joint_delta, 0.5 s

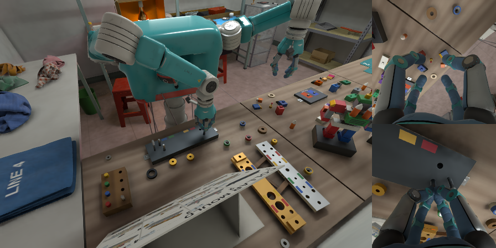R joints 117 12 -105 100 109 -51 24, 321 61 67, 1 3 -100, 23 97 3, 0, tips 0 -6 124, 6 0 124, 0 6 124, -7 0 124. L joints 72 104 -47 130 -64 96 -42, 306 379 257, -1 0 -100, 0 -100 0, 40, tips 0 26 123, 27 0 123, 0 -27 123, -27 0 123. Torso joints 383. Base. Camera 803 -151 576, -71 19 -68, 29 96 -3

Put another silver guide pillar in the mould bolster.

R504507508506507487498500t500508496i488500494m500488494r512500494 L502500501500502502500500t500501501i500500500m500500500r500500500 B500500500
